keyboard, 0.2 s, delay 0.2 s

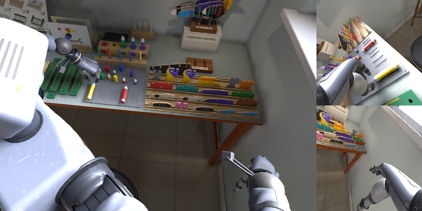R 324 655 184, 0 100 0, 69 0 72, 96, tips 15 -12 123, 21 106 124, 4 106 125, -13 107 122, -28 104 102. L -281 821 688, -8 99 8, -99 -9 7, 11, tips 15 -28 124, 15 -66 125, 6 -43 74, -10 -40 66, -21 -39 60. Base. Camera 1649, 5 83 55, 100 -6 0

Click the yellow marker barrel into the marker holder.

L> f9 x5 thumb 0 -2 0 index 0 1 0
